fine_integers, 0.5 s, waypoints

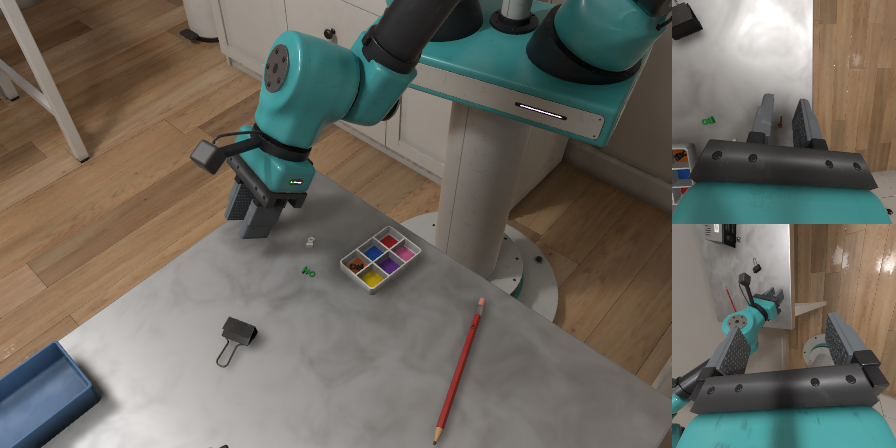R 568 -252 298, 51 33 -79, -7 -90 -43, 94. L 666 -86 30, 48 -22 -85, -41 -91 0, 27. Camera 1003 273 546, -55 -38 -74, -53 85 -4
56834,-25183,29762,-26334,2538,-6970,9400,66556,-8581,3016,28477,-6075,8110,2652

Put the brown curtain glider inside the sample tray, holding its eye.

56836,-25184,29761,-26335,2538,-6969,9400,66569,-8558,2279,28464,-6079,8102,0
